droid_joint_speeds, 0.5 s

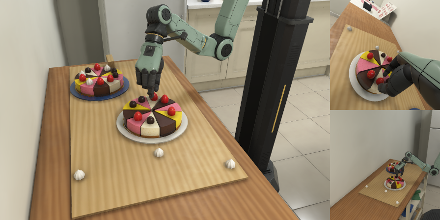R joints -15 12 114 23 -95 -32, 538 221 94, 0 0 -100, 56 83 0, 16, tips 20 31 149, 21 79 150, 8 52 83, -14 50 73. Torso joints 692. Base. Camera 753 1066 579, -25 -80 -55, -96 29 1

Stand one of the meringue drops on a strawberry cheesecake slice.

[0.00, 0.02, 0.03, 0.00, -0.05, 0.02, 0.80, -0.002, -0.002, 0.000, 0.000, 0.005, 0.000, -0.001, -0.001, 0.009, 0.000, -0.001, 0.009, 0.000, 0.000, 0.000, 0.000]
